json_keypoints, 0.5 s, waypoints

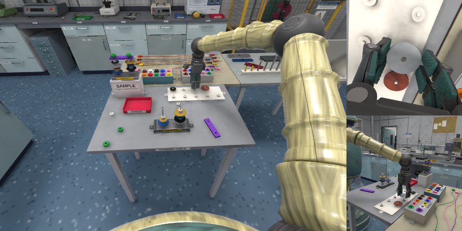R 933 -402 60, 1 0 -100, 97 -23 1, 53. Camera 131 -24 594, 70 -20 -68, -28 -96 0
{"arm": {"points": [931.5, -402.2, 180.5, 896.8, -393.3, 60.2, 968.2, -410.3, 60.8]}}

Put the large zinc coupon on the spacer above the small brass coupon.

{"arm": {"points": [873.7, -341.4, 255.2, 843.6, -333.6, 135.0, 905.6, -348.4, 135.4]}}
